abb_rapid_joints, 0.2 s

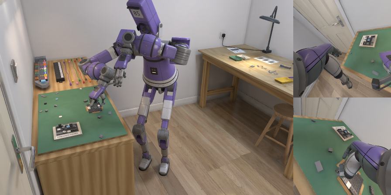R joints 87 50 -63 121 33 -97 84, 521 -200 40, 1 0 -100, 90 -43 1, 11, tips 17 28 106, 17 66 108, 6 43 73, -10 40 66. L joints 132 16 -78 99 66 -98 78, 532 -39 250, 0 0 -100, -100 0 0, 96, tips 15 12 123, 21 -106 124, 4 -106 125, -13 -107 122. Torso joints 364. Base. Camera 1640 487 766, -84 -29 -46, -32 95 0
T_ROB_R: MoveAbsJ [86.9,49.7,-63.2,120.6,33.2,-97.3,83.6], vmax, fine, tool0;
T_ROB_R: g_MoveTo 11.3;
T_ROB_R: Set_thumb [17.3,28.3,106.3];
T_ROB_R: Set_index [17.4,66.1,108.1];
T_ROB_R: Set_middle [5.9,43.0,73.4];
T_ROB_R: Set_ring [-9.8,40.0,66.0];
T_ROB_L: MoveAbsJ [132.4,16.2,-77.6,99.0,66.1,-98.0,78.5], vmax, fine, tool0;
T_ROB_L: g_MoveTo 96.0;
T_ROB_L: Set_thumb [15.1,12.0,123.1];
T_ROB_L: Set_index [21.1,-105.7,124.2];
T_ROB_L: Set_middle [4.0,-106.3,125.3];
T_ROB_L: Set_ring [-12.5,-106.9,121.6];
Set_torso [363.6];
Set_base [0.0,0.0,0.0];

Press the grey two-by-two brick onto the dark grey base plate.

T_ROB_R: MoveAbsJ [89.4,49.7,-64.4,114.3,37.3,-84.6,68.7], vmax, fine, tool0;
T_ROB_R: g_MoveTo 11.9;
T_ROB_R: Set_thumb [17.3,28.4,106.7];
T_ROB_R: Set_index [17.4,65.3,107.8];
T_ROB_R: Set_middle [5.8,44.0,74.1];
T_ROB_R: Set_ring [-9.8,39.8,66.3];
T_ROB_L: MoveAbsJ [132.3,16.2,-77.6,99.0,66.1,-98.0,78.5], vmax, fine, tool0;
Set_base [0.2,0.0,0.0];
